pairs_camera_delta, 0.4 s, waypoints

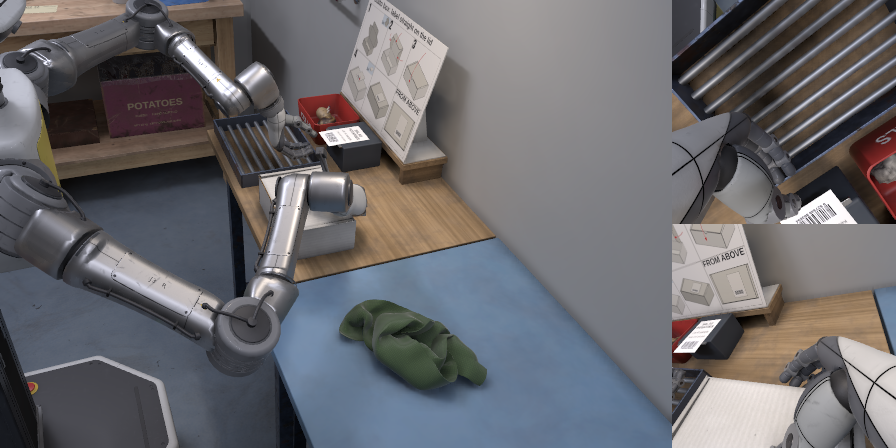R -13 -52 1463, -48 12 87, 87 1 48, 76, tips 11 4 134, 24 96 135, 7 97 135, -11 97 131. L -70 -217 1684, 82 17 55, 43 -80 -41, 20, tips 16 -33 134, 25 -69 136, 7 -69 135, -11 -69 131. Base. Camera 924, 4 -80 -60

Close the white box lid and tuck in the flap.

R: position x=+0 y=+3 z=+4 rotation rx=+0.1 ry=+0.6 rz=-0.4 grip=-15 thumb thumb_x=+1 thumb_y=+6 thumb_z=+0 index index_x=+0 index_y=+0 index_z=+0 middle middle_x=+0 middle_y=+0 middle_z=+0 ring ring_x=+0 ring_y=+0 ring_z=+0 | L: position x=+2 y=+2 z=-1 grip=+1 thumb thumb_x=+0 thumb_y=+0 thumb_z=+1 index index_x=+0 index_y=+0 index_z=+0 middle middle_x=+0 middle_y=+0 middle_z=+0 | base forward=+0 left=+0 turn_left=+0.0
